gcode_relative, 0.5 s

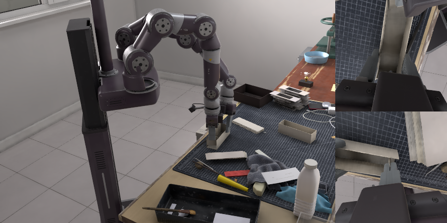R 351 -176 57, -1 1 -100, -33 -94 -1, 1. L 423 -97 43, -23 -26 -94, -74 67 0, 48. Camera -41 -1444 858, 14 88 -45, 98 -19 -7

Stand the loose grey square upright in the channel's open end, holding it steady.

T1 G91 G1 X-3.8 Y-4.1 Z-8.5 A-0.1 B0.1 C-13.0 S1.0
T2 G91 G1 X0.0 Y0.0 Z0.0 A0.0 B0.0 C0.0 S45.5
